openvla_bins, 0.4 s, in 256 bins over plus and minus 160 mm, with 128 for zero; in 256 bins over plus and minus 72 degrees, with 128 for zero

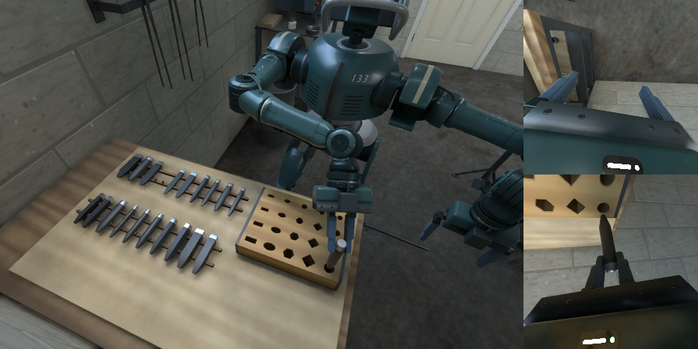R 159 147 534, -4 100 4, 100 4 1, 22. L 439 168 599, -1 67 74, 85 40 -35, 110. Base. Camera 664, 1 -67 -74

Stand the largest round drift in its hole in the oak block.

128 130 129 128 128 128 0 128 128 128 128 128 128 255 128 128 128
